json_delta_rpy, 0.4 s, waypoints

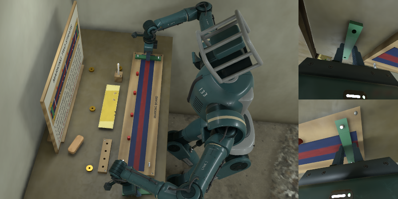R 334 -439 836, 0 0 -100, -8 -100 0, 25. L 375 352 820, -38 -2 -93, 7 -100 -1, 25. Base. Camera 398 1006 2262, -4 -62 -78, -100 0 5

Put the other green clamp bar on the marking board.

{"right": {"grip": 0.40}, "left": {"position": {"x": 2.1, "y": -11.4, "z": 81.0}, "rotation": {"roll": -0.4, "pitch": -0.1, "yaw": -2.3}, "grip": 0.00}, "base": {"forward": -0.1, "left": 0.0, "turn_left": 0.0}}
